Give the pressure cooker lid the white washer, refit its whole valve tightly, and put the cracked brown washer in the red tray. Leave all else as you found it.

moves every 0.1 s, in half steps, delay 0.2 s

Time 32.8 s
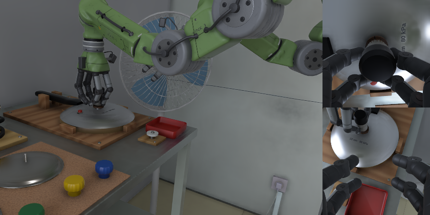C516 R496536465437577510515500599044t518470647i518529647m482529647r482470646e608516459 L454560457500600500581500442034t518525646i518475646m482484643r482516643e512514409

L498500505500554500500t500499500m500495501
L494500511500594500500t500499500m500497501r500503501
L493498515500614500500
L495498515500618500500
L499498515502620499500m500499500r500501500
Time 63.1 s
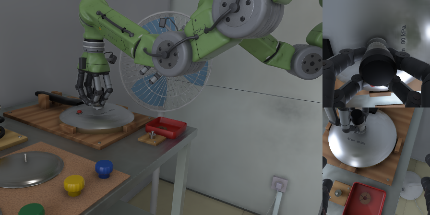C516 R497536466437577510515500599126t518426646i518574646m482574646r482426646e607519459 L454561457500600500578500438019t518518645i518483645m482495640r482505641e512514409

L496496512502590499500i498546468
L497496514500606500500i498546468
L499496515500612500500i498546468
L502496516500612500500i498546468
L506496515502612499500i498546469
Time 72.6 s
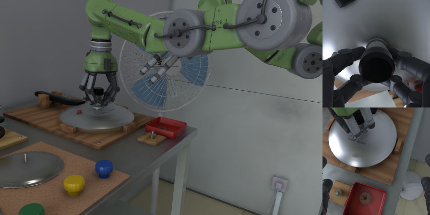C516 R497536466437577510515500599126t518426646i518574646m482574646r482426646e608518459 L459560457500600500582500557025t519521646i518480647m482493642r482507642e517503406

Lt500504501m500485504r500514504
L502500499t500500501m500491503r500509503
Lm500495501r500505501
Lm500497501
Lr500502500
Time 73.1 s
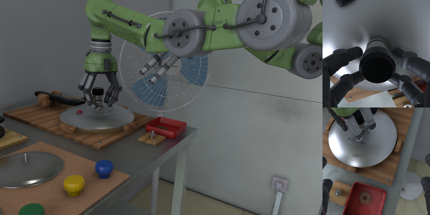C516 R497536466437577510515500599126t518426646i518574646m482574646r482426646e607518459 L459561457500600500582500558038t519527647i518474646m482476646r482524646e517503406

hold
L503498501500490500500
L507498506500448500500
Re498502501 L511498511500406500500e502502506
L511498513500386500500
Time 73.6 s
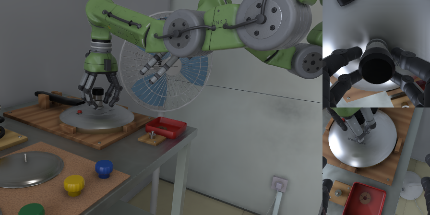C516 R497536466437577510515500599126t518426646i518574646m482574646r482426646e607518459 L460561458500600500572500569037t519526647i518474646m482474646r482526646e517504406

L510498515500382500500
L505498518500380500500
L500498517500380500500
L495498515500382500500
L492498514500382500500
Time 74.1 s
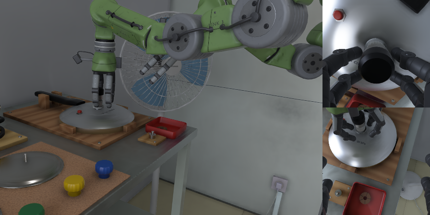C516 R497536466437577510515500599126t518426646i518574646m482574646r482426646e607518459 L461560462500600500474500597037t519526647i518474646m482474646r482526646e517506409

L489498511500382500500
L486498509500382500500
L485498506500380500500
L484498502500380500500
L484498498498382501500
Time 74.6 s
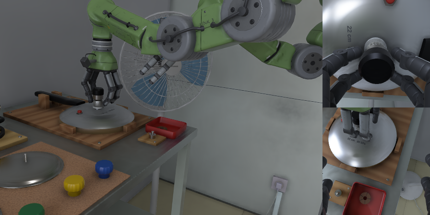C516 R497536466437577510515500599126t518426646i518574646m482574646r482426646e607518459 L458560465500600500403500523037t519526647i518474646m482474646r482526646e513507412

L485498493498382501500
L486498491501382502500
L489498487501380502500
L492498484500382500500
L493498481500382500500
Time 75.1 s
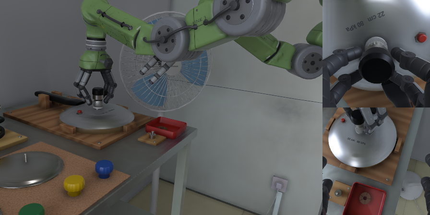C516 R497536466437577510515500599126t518426646i518574646m482574646r482426646e607518459 L454560464500600500426500432037t519526647i518474646m482474646r482526646e511507413

L497498480500380500500
L501498480500380500500
L506498483500382500500
L508500482500386500500
L509498486500400500500
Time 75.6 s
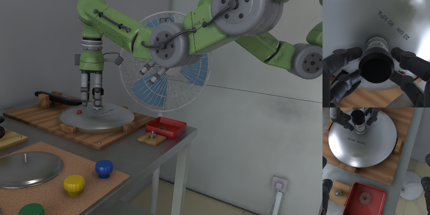C516 R497536466437577510515500599126t518426646i518574646m482574646r482426646e607518459 L452560460500600500525500403037t519526647i518474646m482474646r482526646e510510411

L509498490500422500500t500496500i500503500m500503500r500497500
L507498495500452500500t500490500i500508500m500509500r500492500
L505500496500478500500t500489499i500511500m500511500r500489500
L504500499500496500500t500494500i500509500m500505500r500494500
L500498500500512500500t500501499i500499500m500505500r500495500
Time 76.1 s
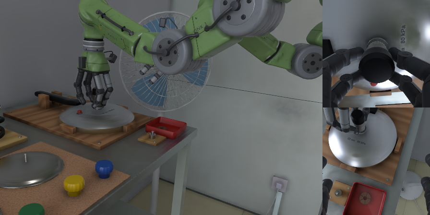C516 R497536466437577510515500599126t518426646i518574646m482574646r482426646e607518459 L454560457500600500582500443024t519519647i518479646m482481647r482520646e512514409

L497498503500538500500t500491497i500511496m500510497r500491497
L494500507500566500500t500479491i500528487m500526487r500475488
L494498511500592500500t499469484i500541476m500537476r500463477
L494498513501606502500i500541476m500529480r500471481
L498498516501612502500t500472485i500539478m500524485r500476485
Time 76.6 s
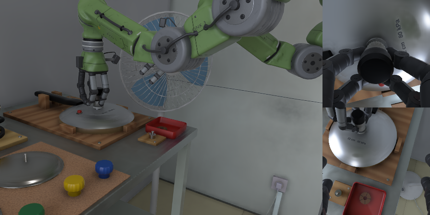C516 R497536466437577510515500599126t518426646i518574646m482574646r482426646e607518459 L453560458501600500558499419020t519517646i518481646m482495642r482506642e511512409

L500498517500612500500t500474488i500536481m500522488r500478488
L505498518500614500500t500476489i500535483m500520489r500480489
L508498516500614500500i500534483m500519489r500481489
L511498513500614500500t500477490i500532485m500518490r500482490
L514498509500614500500t500478490i500531485m500517491r500483491
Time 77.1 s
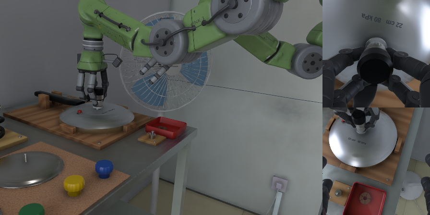C516 R497536466437577510515500599126t518426646i518574646m482574646r482426646e607518459 L452560463500600500461500408020t518517646i518481646m482495642r482506642e510509412

L516498509500614500500t500479491i500530486m500515492r500485492
L519498505500612500500t500480491i500528487m500514492r500486492
L520498501502612499500t500481492i499527488m500513493r500487493
L519498499500614500500t500482492i499526489m500512494r500488494
L519498495500614500500i499526489
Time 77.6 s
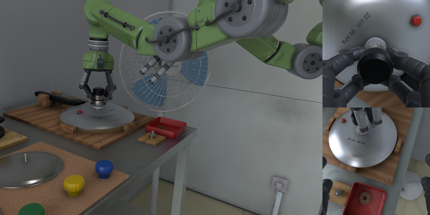C516 R497536466437577510515500599126t518426646i518574646m482574646r482426646e607518459 L456560465500600500401500486020t518517646i518481646m482495642r482506642e512507413

L518498491500612500500i499525489
L517498487500612500500i499525489m500511494r500489494
L513498484500614500500
L510498481500614500500
L507498480500612500500
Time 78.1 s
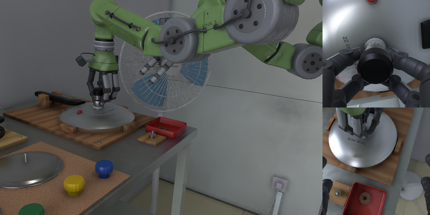C516 R497536466437577510515500599126t518426646i518574646m482574646r482426646e607518459 L460560463500600500446500584020t518517646i518481646m482495642r482506642e516507410

L503498480500614500500
L499498481500614500500i499526489m500512494r500488494
L497498482500614500500
L494498485500608500500i499526489
L493498488500592500500i499526489
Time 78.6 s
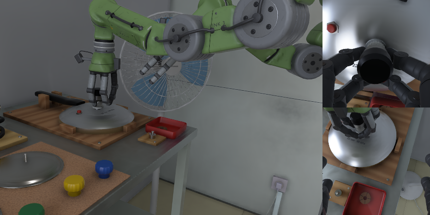C516 R497536466437577510515500599126t518426646i518574646m482574646r482426646e607518459 L461560459500600500544500590020t518517646i518481646m482495642r482506642e517505407

L495498491500570500500t500487495i499519493m500508496r500492496
L496498495501536502500t500496499i500506499m500503499r500497499
L499498498501508502500t500501500i500499500m500499500r500501500
Lt500501500i500499500m500499500r500501500
Lt500501500i500498500m500498500r500502500
